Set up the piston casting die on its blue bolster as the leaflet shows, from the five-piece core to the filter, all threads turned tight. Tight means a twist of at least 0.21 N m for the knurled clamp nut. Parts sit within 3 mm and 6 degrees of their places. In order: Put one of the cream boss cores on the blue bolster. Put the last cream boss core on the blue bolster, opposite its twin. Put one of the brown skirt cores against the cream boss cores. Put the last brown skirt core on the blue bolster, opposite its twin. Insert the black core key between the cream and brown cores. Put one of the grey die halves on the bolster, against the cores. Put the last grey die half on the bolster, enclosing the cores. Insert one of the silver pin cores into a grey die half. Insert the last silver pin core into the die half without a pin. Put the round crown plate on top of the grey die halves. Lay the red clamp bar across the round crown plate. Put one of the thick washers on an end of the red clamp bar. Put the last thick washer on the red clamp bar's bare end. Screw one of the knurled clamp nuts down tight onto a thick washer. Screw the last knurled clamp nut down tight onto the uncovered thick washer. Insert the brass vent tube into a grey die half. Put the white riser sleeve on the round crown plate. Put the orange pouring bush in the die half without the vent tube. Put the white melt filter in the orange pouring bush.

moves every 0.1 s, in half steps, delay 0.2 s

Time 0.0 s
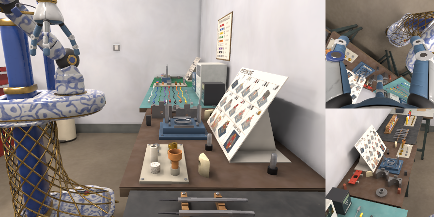C514 R410499447500600500477500597142t500418647i571541647m429541647e347450495

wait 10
R500494500
R500480500e500482500
R500466500e500464500
R500462500e498458499
R500472500e498468499
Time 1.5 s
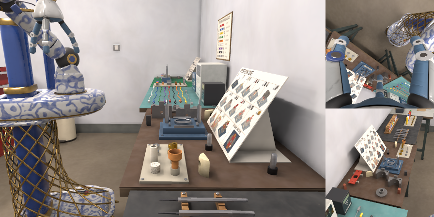C514 R410495447500600500477500597142t500418647i571541647m429541647e347446495

R500486500
hold
hold
hold
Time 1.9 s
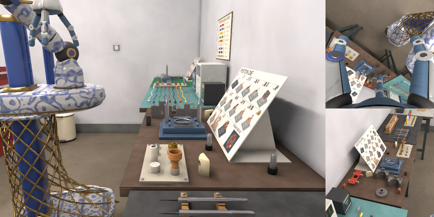C514 R410492447500600500477500597142t500418647i571541647m429541647e346442495

hold
R503480503t500505500i495497500m505497500
R506464508t500511500i491495500m509495500
R517466523500504500500t500511500i490494500m510494500
R530480539500508500500t500509499i491495499m509495499
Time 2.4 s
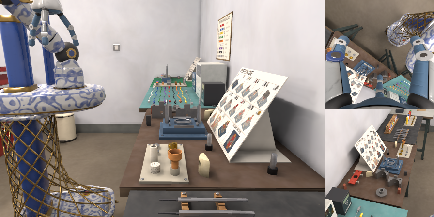C514 R410489447500600500477500597140t500421647i568539647m432539647e348441495

R542506558500518500500t500507500i491495500m509495500
R550528570498528499500t500506500i490495500m510495500
R553540573498540499500t500506500i490494500m510494500
R552542572498548499500t500506500i490494500m510494500
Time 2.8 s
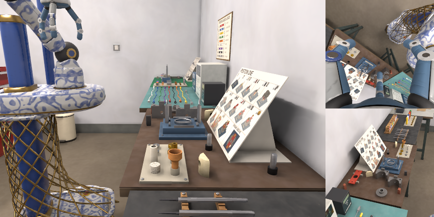C514 R417487457500600500486500599113t500434647i555532647m445532647e350436500

R550540567498554499500t500507500i490494500m510494500
R549538566498556499500t500508500i490494500m510494500
R548536563498558499500t500509500i490494500m510494500
R548536563498558499500t500509500i490494500m510494500
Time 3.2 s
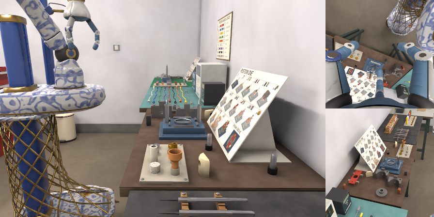C514 R428496471499600498522502598090t500442647i543525647m457525647e357428509

R550536565498558499500t500509500i489494500m511494500
R551536563498558499500t500510500i491495500m509495500
R552536562498558499500t500512500i495497500m505497500
R554536560500558497500t500512500i497498500m503498500
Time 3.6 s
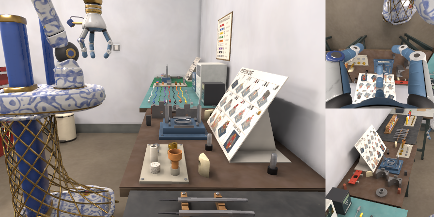C514 R438504485497600497560504580063t500453647i531518647m469518647e370421520

R555536559500556497500t500502499i498499499m502499499
R556536557498556499500t500503499i493496498m507496498
R558536558500558500500t500503500i499500500m501500500e621504626
R562536557498558499500e609520606
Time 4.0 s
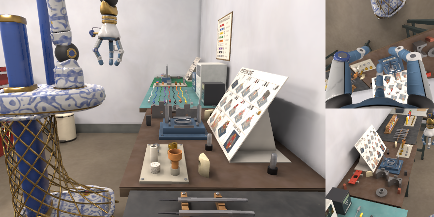C514 R449512497495600498587505549050t500463646i527515646m473516646e390417538

R559538551500558500500t500504501
R560538552501558498500t500503499i497498499m503498499
R562538554501556498500t500502500i501500500m499500500
R563538552501556498500
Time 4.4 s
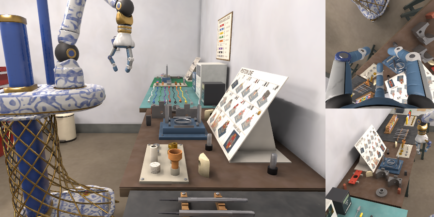C514 R460520509492600499599508509045t500468647i526515647m474515647e411422557

R562538551501558498500e566546549
R563538552501558498500e561548548
R565538551503556500500e555548540
R566538549504556498500e551550533
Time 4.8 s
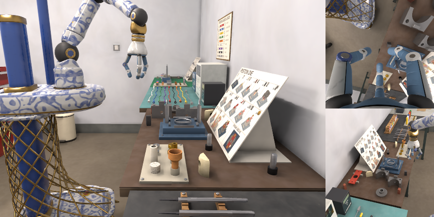C514 R473529520491600503594509467045t500469647i526515646m474515646e425432568

R566538549504556498500
R566538552503556497500
R571542556503550497500
R576544558503544497500
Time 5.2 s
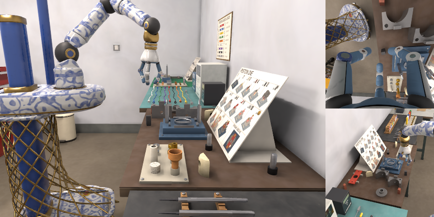C514 R487537531491599508573512432045t500469647i527515646m474515646e436443574

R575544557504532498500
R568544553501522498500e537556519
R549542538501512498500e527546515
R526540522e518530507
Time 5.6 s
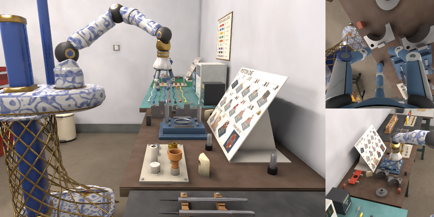C514 R502546542493599511550513415045t500469647i527515646m474515646e444455578

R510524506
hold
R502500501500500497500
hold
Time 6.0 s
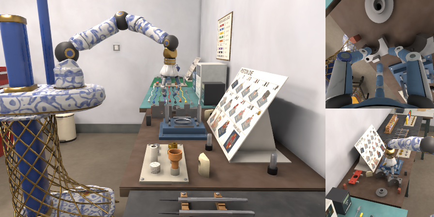C514 R507553546494599511547513413045t500469647i527515646m474515646e447459579

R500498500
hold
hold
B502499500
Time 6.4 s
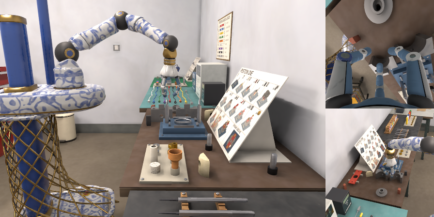C514 R507553546495599511547512413045t500469647i527515646m474515646e447459579

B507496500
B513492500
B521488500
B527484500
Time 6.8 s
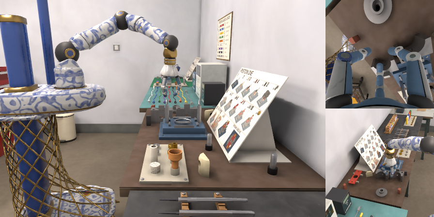C514 R509552545495599511547512413045t500469647i527515646m474515646e450459578

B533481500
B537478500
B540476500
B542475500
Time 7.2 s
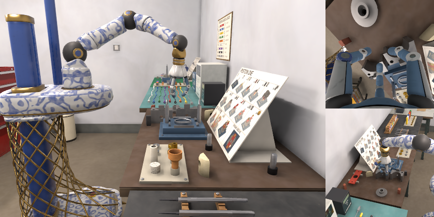C514 R522552541495599511547512413045t500469647i527515646m474515646e465459574

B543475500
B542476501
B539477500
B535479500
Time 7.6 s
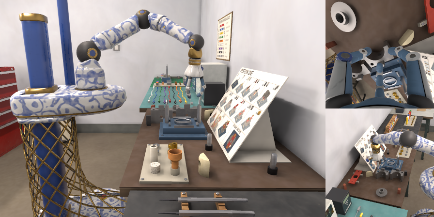C514 R542553535495599511547512413045t500469647i527515646m474515646e484459568

B530482500
B524486500
B518490500
B510494500
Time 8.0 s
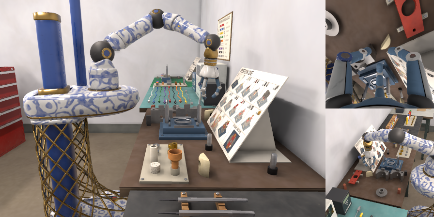C514 R558553530495599511547512413045t500469647i527515646m474515646e498459563

hold
hold
hold
hold
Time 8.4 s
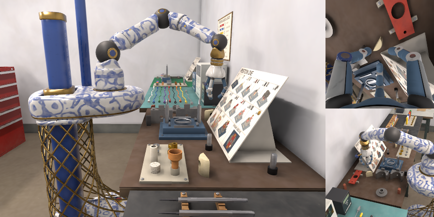C514 R561552529495599511547512413045t500469647i527515646m474515646e501459562

hold
hold
R497510500
R494524500
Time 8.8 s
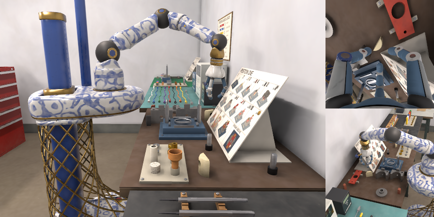C514 R561552529495599511547512413045t500469647i527515646m474515646e501459562

R492540501503502503500
R492548501505504504500
R494542500
R496532499
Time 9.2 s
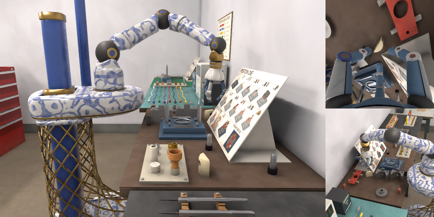C514 R560559529494599512546514412045t500469647i527515646m474515646e503462562

R497516500
R498506499
R500500500
hold
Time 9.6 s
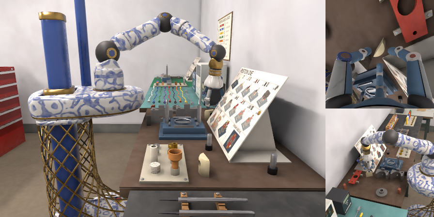C514 R559564529493599513545515412045t500469647i527515646m474515646e504464562

hold
hold
R500516500
R503532500
R503540500e513528503
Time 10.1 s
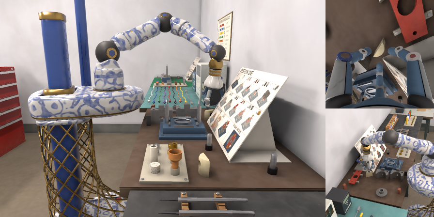C514 R559565529493599513545515412045t500469647i527515646m474515646e505464562

R500536500
R498522499
R500508500500500500500
hold
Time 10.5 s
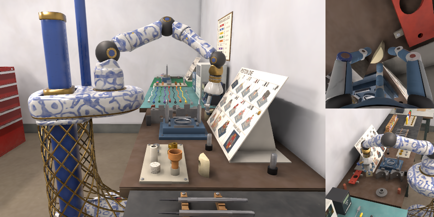C514 R560572529493599513545515412045t500469647i527515646m474515646e507469562

hold
Rt500503500i498499500m502499500
Rt500505500i496498500m504498500
Rt500505500
Rt500505500i496498500m504498500
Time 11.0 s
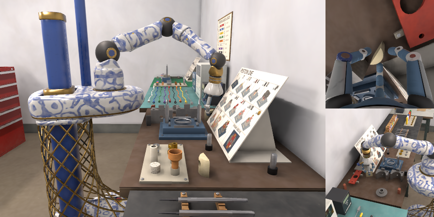C514 R560573529493599513545515412043t500471647i526515646m474515646e507469562

Rt500505500i496498500m504498500
Rt500505500i496498500m504498500
Rt500505500i496498500m504497500
Rt500505500i496498500m504497500
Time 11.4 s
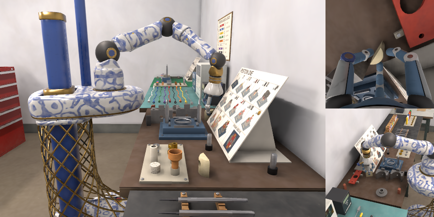C514 R560573529493599513545515412031t500477647i521512646m479512646e507469562

Rt500505500i496497500m504497500
Rt500501500i496497500m500500499
Rt500502499i499499499m502499499
Rt500506497i493496496m508495496
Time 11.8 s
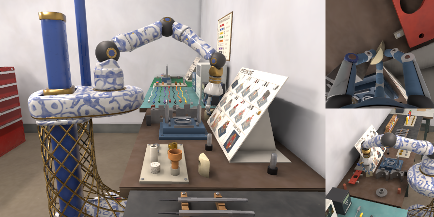C514 R560573529493599513545515412024t500482647i517510647m482511647e507469562

Rt500511495i488493493m514491493
Ri489493494m512492494
Ri491493496
Ri493493496m508493495
Rt500511495m508492495
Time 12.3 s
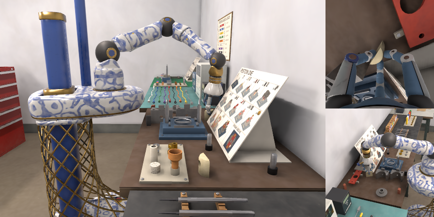C514 R560573529493599513545515412019t500482647i514510645m485510645e507469562

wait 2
R500480500i492492496
R498458499i492492495m509491495
R490428494500504500500t500513494i491491495m510490495
R476410485500508500500i491490494m510490494
R457412468500514500500t500515493i489489493m512489493e463440500
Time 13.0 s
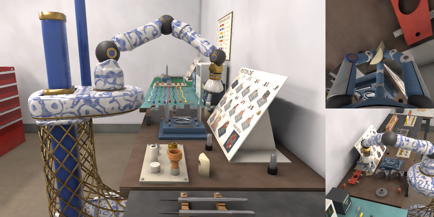C514 R559565529493599513545515412019t500482647i514510646m485510646e505464562

R437426453502520501500
R421448442500524503500t500514493m511488493
R413466430500526503500i490489493
R415476418500528503500e483466474
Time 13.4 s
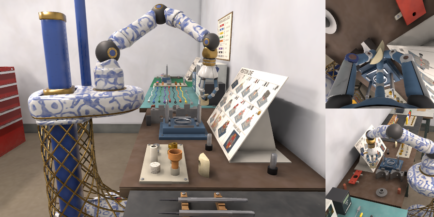C514 R547550520495599514533515407018t500482647i514509645m485509646e496451561

R421480408500528503500
R432480401500526503500
R443482395500526503500
R453492396499524504500e526506446
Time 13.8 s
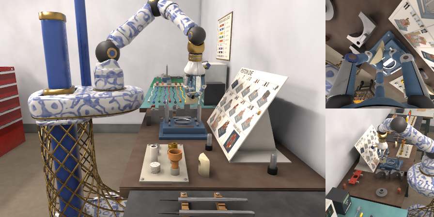C514 R531546503497599516514516402018t500482647i514509645m485509646e494444553

R464508405497520503500e533518447
R472536428499516502500t500515493i491489494m510488493e539528452
R480558450499512502500
R490560472
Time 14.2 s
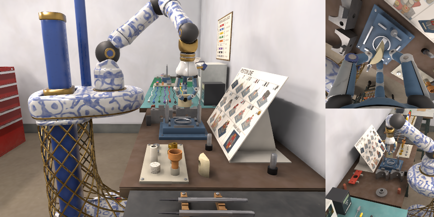C514 R523548483498599516499516401018t500482647i514509645m485509646e501447541

R496546489
R498524499
hold
hold
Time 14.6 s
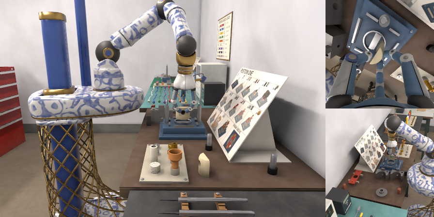C514 R521558480498599516496516401019t500482647i514508645m485509646e506452537

R500498500i492489494m509488493
hold
R502502501500500497500
R505504504500498497500
R503506503500498497500
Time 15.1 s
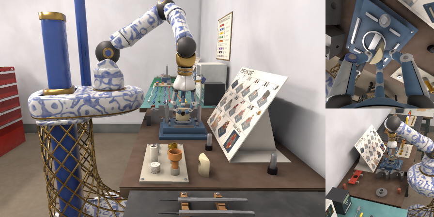C514 R521558480498599515496515401019t500482647i514508645m485509646e506452537

R502506501
R500508500t500516492i493489495m508488494
R500508500
R500506500
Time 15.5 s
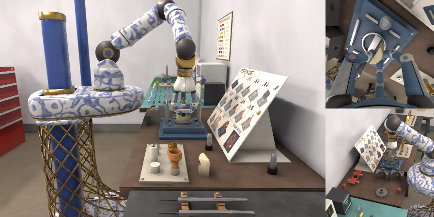C514 R522560481500599515497515401019t500482647i514508645m485509646e506452537

R500506500
R500508500
R500506500
R500502500
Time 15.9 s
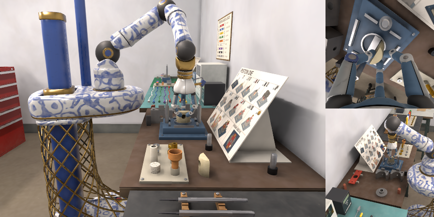C514 R522562481500599515497515401019t500482647i514508646m485509646e507453536

hold
R500500500
hold
R500502500t500513494i494493496m507492496
Rt500505498i498497499m502496499
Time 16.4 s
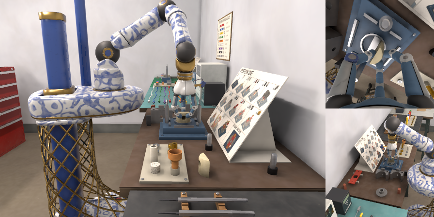C514 R522563481500599515497515401019t500481647i514508646m485508646e507454536

Rt500499500i501500500m499500500
Rt500499500i501501500m499501500
Rt500499500i502501500m498501500
Rt500499500i503501500m498501500
Rt500498500m498501500
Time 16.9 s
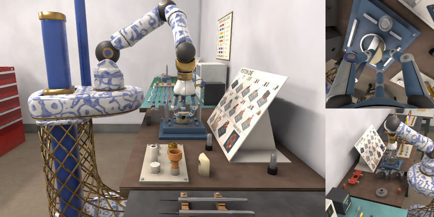C514 R522563481500599515497515401023t500479647i515509646m484510646e507454536

Rt500498499
Ri501501500
Ri501501500
Rm499501500
Rt500501500i501501500
Ri501501500
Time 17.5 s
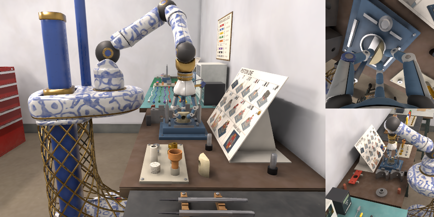C514 R522563481500599515497515401028t500477646i519511646m481511646e507454536

Ri501501500
Ri501500500
R500496500t500497500i503502500m497501500
R500482500t500492500i507504500m492504500
R500462497t500492500i507504500e488486511
R501448490500502500500i505503501
R503444479502506501500
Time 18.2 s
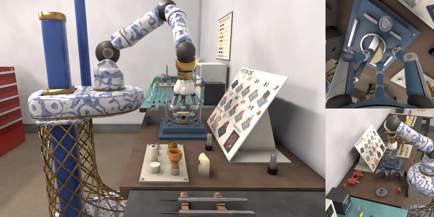C514 R522561481500599515497515401038t500472646i523513646m477513646e506452537

R504462453502516501500
R504488429503526500500
R505504412504538498500e529534430
R505510406506548500500
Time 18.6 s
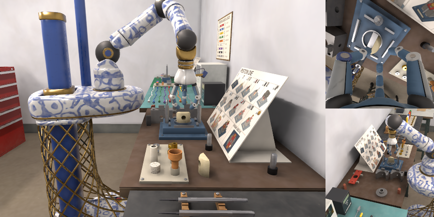C514 R523552474501599516489516402046t500469646i527516647m473515646e505451531

R505512406504554498500
R505512406503554497500
R505510406504554495500e509540423
R506512405504556495500
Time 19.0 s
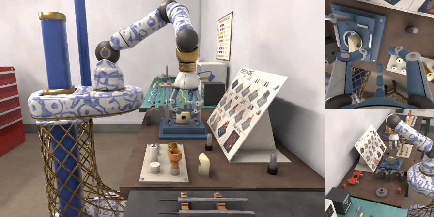C514 R524553454507598518456519412046t500469646i527516647m473515646e510460514

R506512405502556494500
R508512406501556496500
R506512407501556496500
R506512407500554494500e488540434
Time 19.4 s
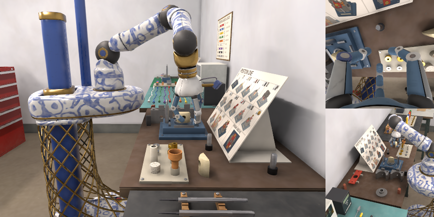C514 R525556434515597517426523437046t500469646i527516647m473515646e510468498

R506510405499554492500e484542436
R507512403500550494500
R506514410498540496500
R507518422498526496500
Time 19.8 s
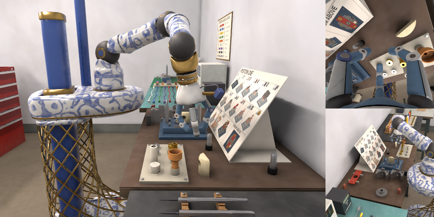C514 R527558413523597511408525471046t500469646i527516647m473515646e506477483

R506526447498514496500
R502534473
R502524491
hold
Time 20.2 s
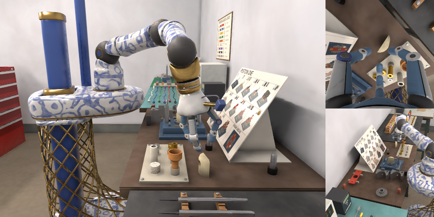C514 R528563399525596508404526487046t500469646i527516647m473515646e501485473

hold
R502500501
hold
hold
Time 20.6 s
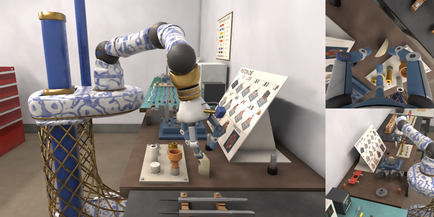C514 R528565399526596507405527487046t500469646i527516647m473515646e501485473

R500514494498500499500
R499530492
R498538493498500499500
R498536496
